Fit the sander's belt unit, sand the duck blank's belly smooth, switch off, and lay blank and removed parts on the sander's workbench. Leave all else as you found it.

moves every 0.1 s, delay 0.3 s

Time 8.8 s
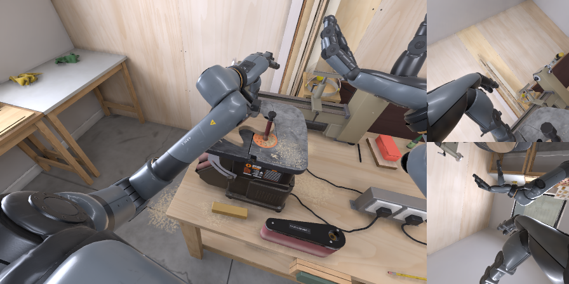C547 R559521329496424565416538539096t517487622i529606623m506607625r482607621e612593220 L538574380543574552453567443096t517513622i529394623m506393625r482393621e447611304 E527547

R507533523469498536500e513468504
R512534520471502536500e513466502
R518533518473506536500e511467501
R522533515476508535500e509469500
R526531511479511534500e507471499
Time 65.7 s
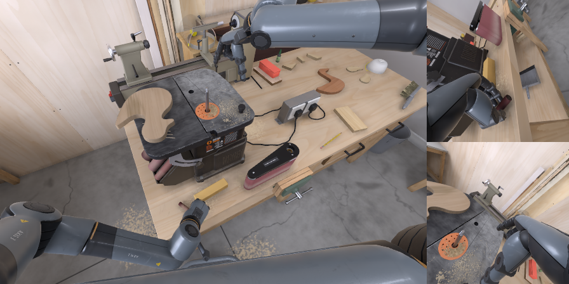C554 R514587382499600500441499581071t517487622i529605624m506544575r487541567e596527302 L482694302467592522446500416018t517472623i525438624m506437625r486457557e409601269 E493554

hold
Li500496501m500498500r500500502
Li500498501
R499500501t500509502i500497501 Li500500501
R493501502499502499500i499495501 Li500500501
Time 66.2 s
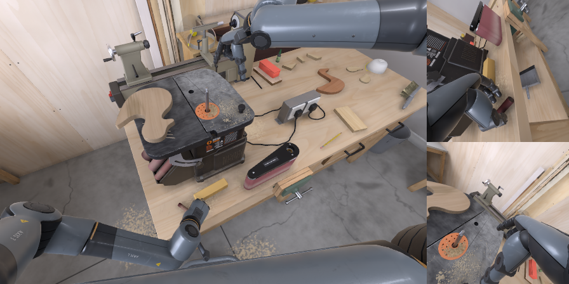C554 R514587382499600500441499581071t517487622i529605624m506544575r487541567e596527302 L482694301467592522446500416035t517478623i526424624m506429624r487460566e409601269 E493554

R486501505497504499500 L500499501i500501501
R478502508496506498500i499494500 L499490501i500501501m500501500
R472502509496507498500t500503501i500497501 L499478501i500503500
R469502509496508497500t500511502i499490502m500500498r500500498e467497517 L502464502499500500500e489485509
R469502509496508497500t500502500i500498500m500500499r500499500e464497516 L505453504497499500500i500503499e489481513
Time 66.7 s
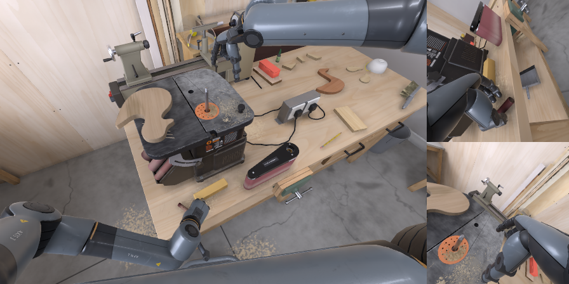C554 R510587383500600497444502583060t517495624i528600625m506544575r487541567e592527305 L482694302467592522446500416035t517478623i526425625m506427625r487460566e408601269 E493554

R470502509496508498500t500509501i499490501m500500498r500500499 L511445509490496499500e492479517
R472504508496508498500t501515500i499484500m500500497r500500497 L518441514484494498500e499478522
R474509507496509497500t500495499i500504499m500500501r500500501 L522439517481494498500e505477526
R478514506496509497500 L524439517480494498500e511478527
R485518502496506498500 L524438517480493498500e515479528
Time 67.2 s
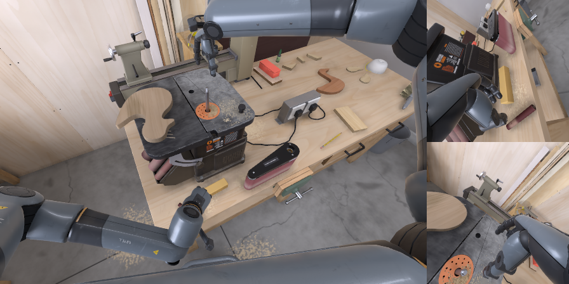C554 R494589388504599488458512590047t517503625i527590626m506544574r487540566e575527314 L486670304468594511449493414032t517478623i526429624m506429624r487460566e404593274 E493554

R491520498497503499500 L522438516480493498500e518479527
R497522495498503499500 L518437517480493498500
R501521495499503499500 L512437518480494496500
R503522494498502500500 L496439518484497491500
R502521495498502500500 L479441518489501485500
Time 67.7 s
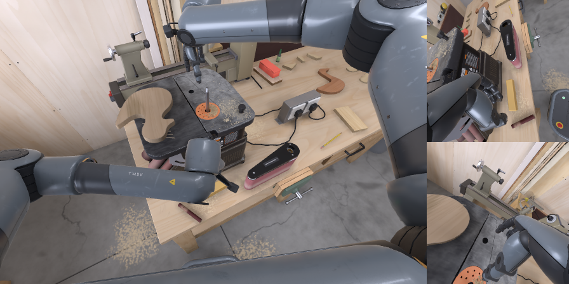C555 R485597389506598480469521593056t517497624i528596625m506544575r487540567e560531317 L497638311473593473458464417032t517478623i526429624m506429624r487460566e409582287 E493554

R500517495 L461448517495504481500
R498512495499501499500 L450455515498505479500
R499506497 L445460515499505478500
L445463517500505479500
L449469521505503483500
